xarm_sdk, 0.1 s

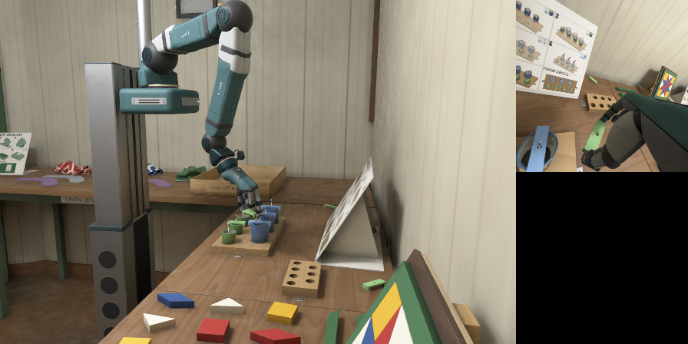R 383 -174 142, 13 12 -98, 70 -71 0, 38, tips 15 9 124, 15 79 126, 6 44 63. Base. Camera 534 -1296 456, -11 98 -17, 99 11 0
arm.set_servo_cartesian([383.1, -173.6, 141.6, 179.7, -10.6, 44.4])
arm.set_gripper_position(333)
arm.move_thumb(15.1, 9.2, 124.3)
arm.move_index(15.3, 79.2, 125.5)
arm.move_middle(6.4, 44.5, 63.1)
base.move(0.0, 0.0, 0.0)

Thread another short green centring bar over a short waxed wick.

arm.set_servo_cartesian([370.0, -118.0, 140.5, 180.0, -11.0, 51.1])
arm.set_gripper_position(199)
arm.move_thumb(15.7, 19.6, 124.4)
arm.move_index(16.1, 69.0, 124.4)
base.move(-0.2, 0.0, 0.0)
